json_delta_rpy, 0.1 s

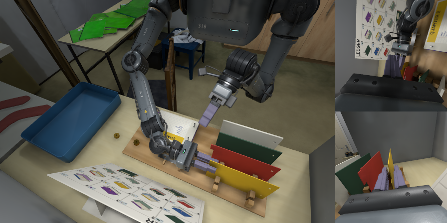R 563 147 124, -1 100 0, 100 1 0, 19. L 495 79 259, 72 -25 -65, -67 0 -74, 0. Base. Camera 817 141 704, -55 -33 -77, -43 90 -7

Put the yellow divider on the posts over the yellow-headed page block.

{"right": {"position": {"x": -0.3, "y": 6.6, "z": 0.2}}}
